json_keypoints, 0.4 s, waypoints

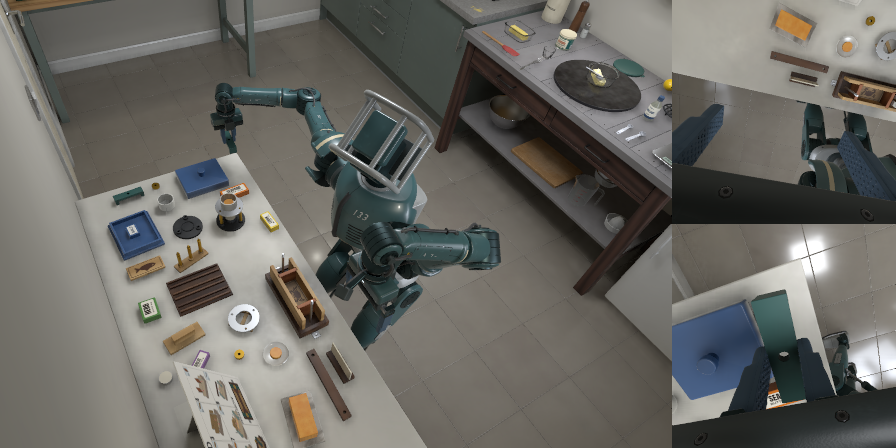R 229 -673 148, -1 -1 -100, -100 9 1, 27. L 327 374 549, 0 0 -100, 0 -100 0, 110. Base. Camera 723 772 1449, -38 -52 -76, -86 50 9
{"right": {"points": [230.2, -672.6, 268.2, 252.7, -675.5, 148.0, 206.0, -671.1, 148.4]}, "left": {"points": [326.8, 374.4, 669.2, 326.9, 309.2, 549.3, 326.8, 439.2, 549.1]}, "base": [0.0, 0.0, 0.000]}

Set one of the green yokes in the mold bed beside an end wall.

{"right": {"points": [230.0, -673.6, 267.5, 246.8, -675.6, 147.4, 211.7, -672.6, 147.6]}, "left": {"points": [326.4, 372.8, 669.8, 326.5, 307.8, 549.8, 326.3, 437.8, 549.9]}, "base": [-5.2, -42.1, 0.109]}
